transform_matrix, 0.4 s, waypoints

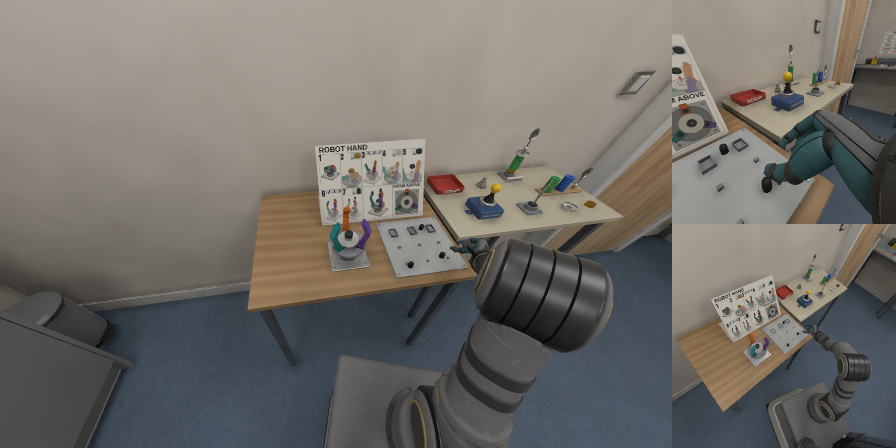R 514 -138 94, 59 43 -68, 64 -77 6, 17, tips 13 19 105, 13 60 106, 5 37 62. Base. Head 9 46. Camera 19 171 640, 69 11 -72, 15 -99 0
matrix: 0.498 0.636 0.589 0.514 0.471 -0.769 0.433 -0.138 0.728 0.062 -0.683 0.094; gripper: 0.017; thumb: 0.013 0.019 0.105; index: 0.013 0.060 0.106; middle: 0.005 0.037 0.062
base: 0.000 0.000 0.000
head: 0.155 0.798

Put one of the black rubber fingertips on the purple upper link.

matrix: 0.505 0.669 0.545 0.512 0.458 -0.743 0.488 -0.143 0.732 0.003 -0.682 0.045; thumb: 0.012 0.019 0.105; index: 0.013 0.061 0.106
